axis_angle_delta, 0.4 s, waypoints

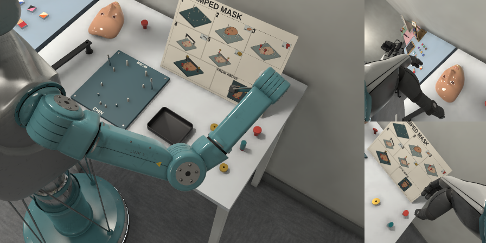R 556 -419 216, -1 0 -100, 89 45 -1, 41, tips 15 19 124, 24 75 125, 6 75 125. L 552 281 202, -8 -4 -100, 20 -98 2, 96, tips 15 24 116, 21 -117 117, 4 -120 116. Base. Camera -86 -738 1154, 38 38 -84, 72 -70 2

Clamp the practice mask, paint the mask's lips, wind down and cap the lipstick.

right position: 3.2 -1.5 1.2; rotation: -0.06 -0.09 0.99 3.4; gripper: 4.4; thumb: 0.0 -0.1 0.0; index: 0.0 0.1 0.0; middle: 0.0 0.1 0.0
left position: 1.3 4.5 -2.0; rotation: 0.30 -0.19 0.93 17.7; thumb: 0.0 0.3 -0.2; index: 0.0 -0.4 -0.2; middle: 0.0 -0.1 -0.1
base: 0.0 0.0 0.0
